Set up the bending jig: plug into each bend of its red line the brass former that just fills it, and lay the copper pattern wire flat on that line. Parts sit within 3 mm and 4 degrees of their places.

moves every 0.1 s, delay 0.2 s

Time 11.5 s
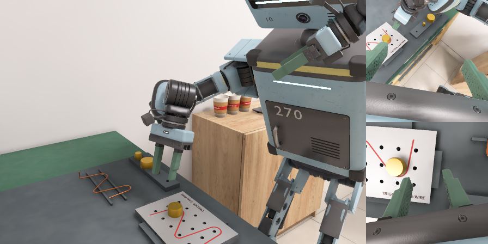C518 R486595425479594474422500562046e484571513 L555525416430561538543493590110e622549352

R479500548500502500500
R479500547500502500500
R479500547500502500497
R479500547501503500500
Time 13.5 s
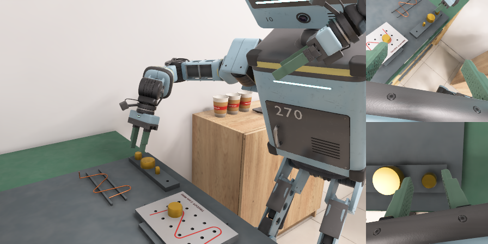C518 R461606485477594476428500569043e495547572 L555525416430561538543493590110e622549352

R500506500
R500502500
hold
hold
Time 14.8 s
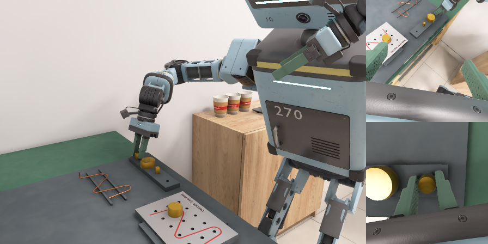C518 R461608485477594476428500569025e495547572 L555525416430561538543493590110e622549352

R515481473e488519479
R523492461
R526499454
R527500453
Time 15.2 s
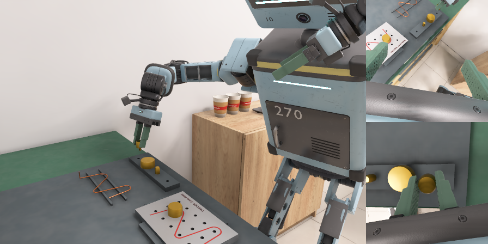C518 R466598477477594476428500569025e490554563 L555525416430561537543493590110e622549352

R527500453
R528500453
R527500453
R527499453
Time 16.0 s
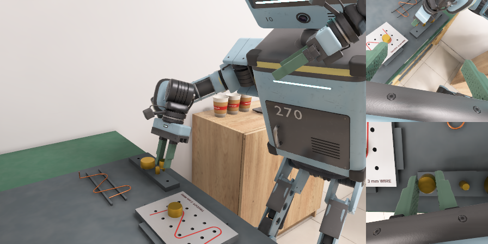C518 R489598436477594476428500569025e485573516 L555525416430561537543493590110e622549352

R528499453e506489450
R527499454
R527500455
R528499454e516487454
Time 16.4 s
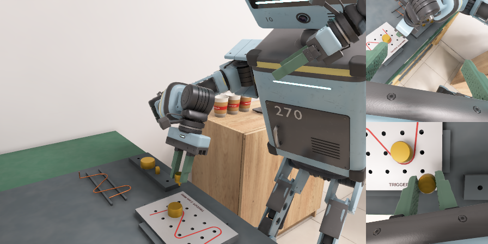C518 R501598416476594476428500569025e487569495 L555525416430561538543493590110e622549352

R528499453e518483455
R526500456
R522507464
R515512474
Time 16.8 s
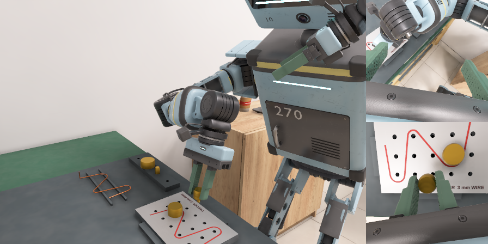C518 R512598396476594476428500569025e496564475 L555525416430561538543493590110e622549352

R507519487
R502521496
R500514500
hold
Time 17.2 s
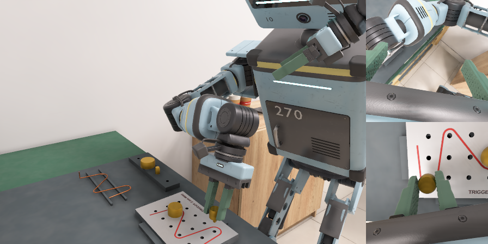C518 R517604387476594475428500569025e501567470 L555525416430561538543493590110e622549352

hold
hold
R500501501
R499502501
R499505500
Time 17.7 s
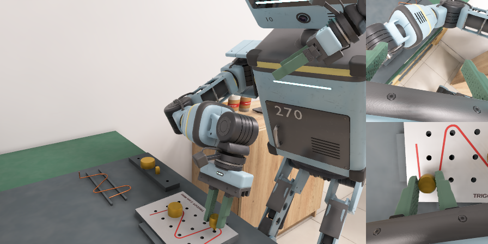C518 R517606387476594475428500569025e501567470 L555525416430561538543493590110e622549352

R500507500
R501506500
hold
hold
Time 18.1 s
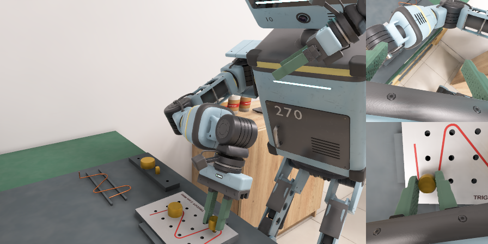C518 R517608387476594475428500569025e501568470 L555525416430561538543493590110e622549352

hold
R500504500
R500507500500500500512
R500506500
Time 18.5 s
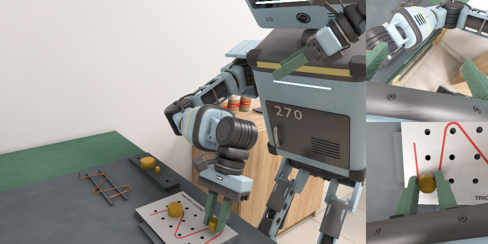C518 R517609387476594475428500569025e501569471 L555525416430561538543493590110e622549352

hold
hold
R500498500
R500488500
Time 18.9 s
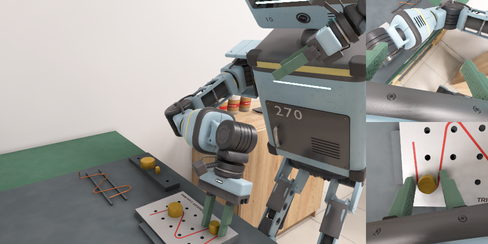C518 R517611387476594475428500569037e501569471 L555525416430561538543493590110e622549352

R499476501
R498467504
R495464510
R488475523501499500500
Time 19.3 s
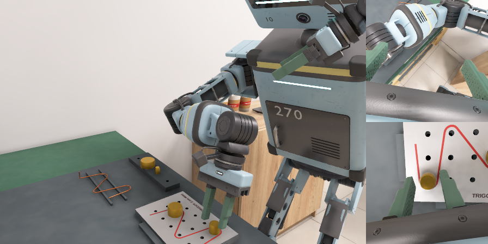C518 R517602388476594475428500569037e500565470 L555525416430561538543493590110e622549352

R480488536
R476498544500498500500
R475499546500498500497
R475500546500498500500
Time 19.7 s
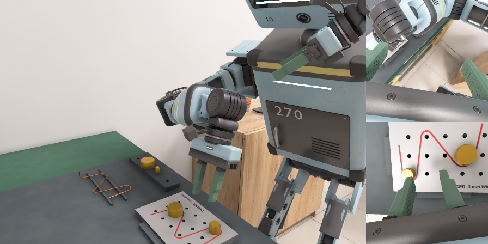C518 R510595401477594475427500568037e491564482 L555525416430561538543493590110e622549352

R475500546500498500500
R475501546
R474501546501498500500
R475501546
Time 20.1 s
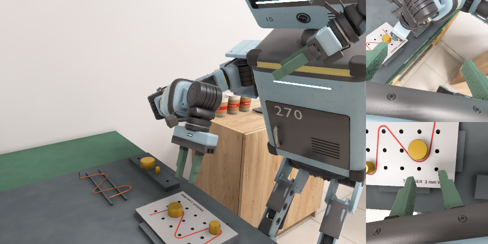C518 R499595421477594474425500566034e483565503 L555525416430561538543493590110e622549352

R475500546500498500500
R475500546500498500500
R476501546500498500497
R478504542500498500497
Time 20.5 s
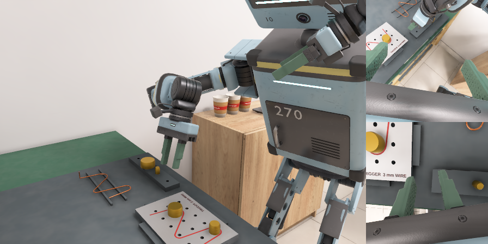C518 R489595441478594473423500564034e481562527 L555525416430561538543493590110e622549352

R481507536
R487513523e506491529
R494516510
R498511503
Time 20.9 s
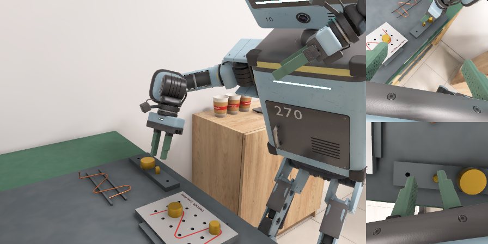C518 R481598456479594473422500562031e484558546 L555525416430561538543493590110e622549352

hold
hold
R500500500
R499502500
R499509500
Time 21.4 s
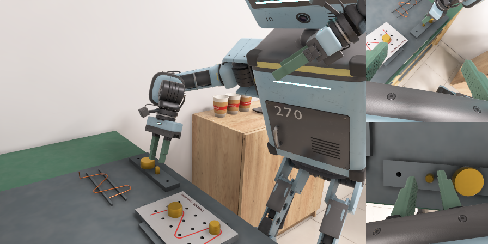C518 R481601457479594473422500562031e484558548 L555525416430561538543493590110e622549352

R499517500
R499521500
R499521500
R500514500
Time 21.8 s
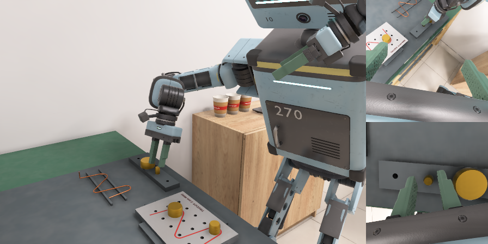C518 R480607457479594473422500562031e485560548 L555525416430561538543493590110e622549352

R500506500
hold
R500501500
R500500500500499500469
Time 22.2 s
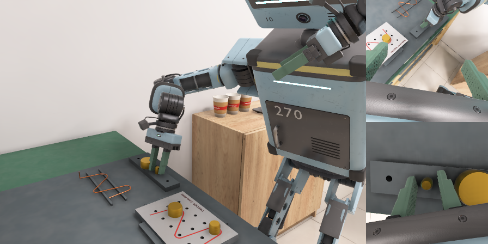C518 R480611457479594473422500562031e485561548 L555525416430561538543493590110e622549352

R500500500
R500500500500500500500
hold
R500498500
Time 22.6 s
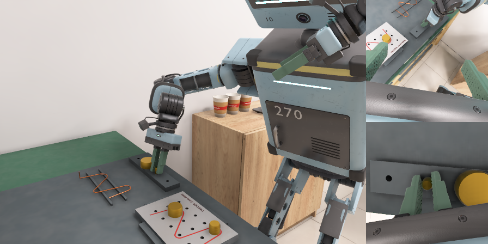C518 R480611457479594473421500562014e485561548 L555525416430561538543493590110e622549352

R500488500
R500476499
R502470494
R504471487
R507481472
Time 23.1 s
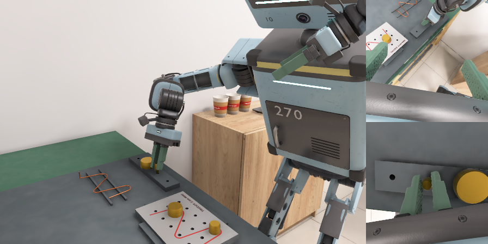C518 R480604457479594473421500562014e484559547 L555525416430561538543493590110e622549352

R510491459
R512498451e494509445
R512499449
R513500449500500500500
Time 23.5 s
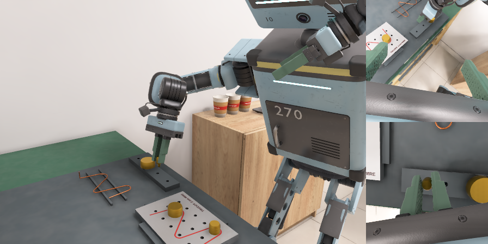C518 R484598443479594473421500562014e481562529 L555525416430561537543493590110e622549352

R514500449
R513500449
R513500449
R513500449
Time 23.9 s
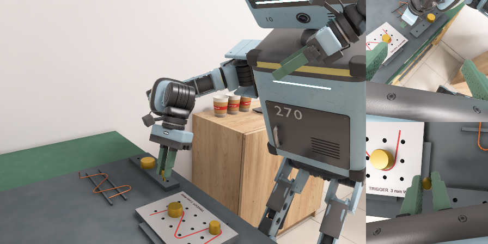C518 R489598419479594474421500562014e483565505 L555525416430561537543493590110e622549352

R513499449
R512500449
R512501451
R510507461
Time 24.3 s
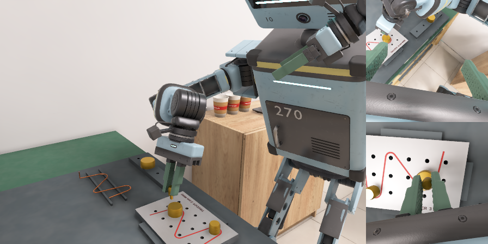C518 R494598399479594474421500562014e490563484 L555525416430561537543493590110e622549352

R507513473
R502519486
R500521496
R500514500
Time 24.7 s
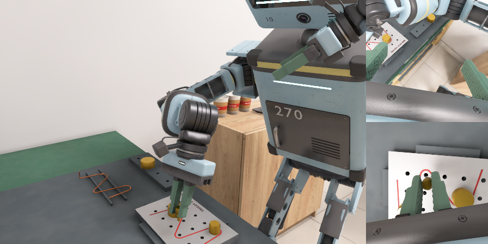C518 R498601384479594473421500562014e497563473 L556525416430561538543493590110e622549352

hold
hold
R499501501
R499504501
R499507500
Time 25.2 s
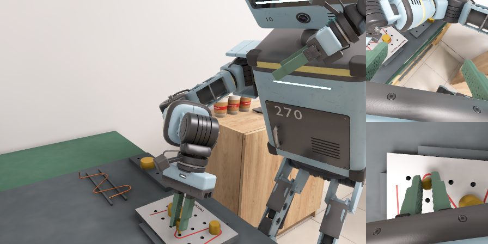C518 R498606384479594473421500562014e497565474 L555525416430561538543493590110e622549352

R500508500
R501505500
R500504500
hold
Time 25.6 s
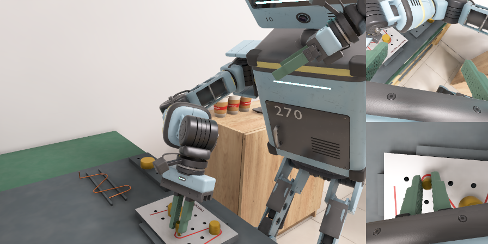C518 R497609384479594473421500562014e497566474 L556525416430561538543493590110e622549352

hold
R500504500
R500508500500500500512
hold
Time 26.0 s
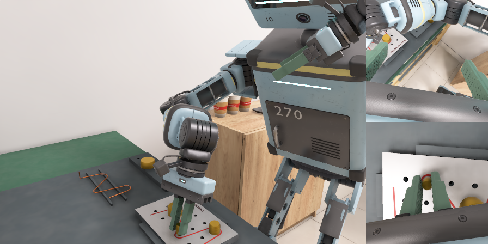C518 R497610384479594473421500562014e497567474 L555525416430561538543493590110e622549352

hold
R500500500
R500498500
R500488500
